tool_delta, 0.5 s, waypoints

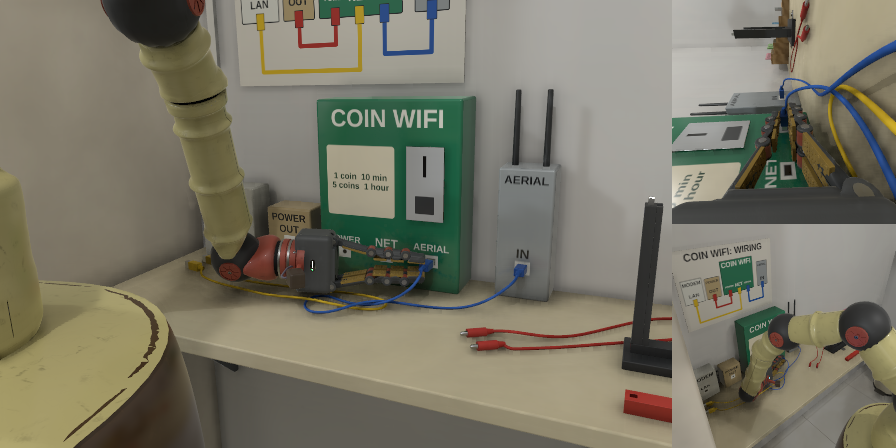R 107 298 867, 99 4 -14, -5 100 -1, 12. Camera 350, -1 25 97, 100 3 0

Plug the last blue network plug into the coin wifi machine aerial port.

R487500506500499500488
